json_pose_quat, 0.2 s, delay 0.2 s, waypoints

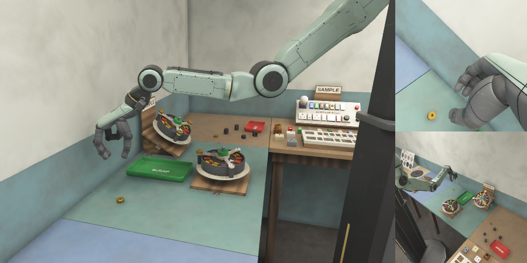R 127 770 175, 0 0 -100, 18 98 0, 36, tips 19 28 149, 31 84 150, 9 84 150, -14 49 79. Base. Camera -690 608 512, 94 -11 -32, -12 -99 0
{"arm": {"position": [0.127, 0.770, 0.175], "rotation": [0.001, -0.090, -0.996, -0.001], "gripper": 0.036, "thumb": [0.019, 0.028, 0.149], "index": [0.031, 0.084, 0.150], "middle": [0.009, 0.084, 0.150], "ring": [-0.014, 0.049, 0.079]}, "base": [0.000, 0.000, 0.000]}

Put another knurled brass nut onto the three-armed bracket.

{"arm": {"position": [0.126, 0.770, 0.136], "thumb": [0.020, 0.028, 0.149], "index": [0.031, 0.083, 0.150], "middle": [0.008, 0.084, 0.150], "ring": [-0.014, 0.048, 0.079]}}
